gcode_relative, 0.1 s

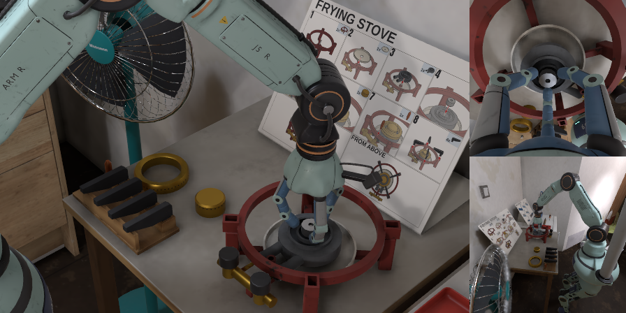R 492 -138 89, 0 0 -100, -97 -25 0, 37, tips 0 -27 147, 23 13 146, -23 13 146. Base. Camera 4 -892 909, 34 72 -61, 90 -43 -1

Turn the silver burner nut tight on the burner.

G91 G1 X0.0 Y0.0 Z0.0 A0.0 B0.0 C12.0 S37.1
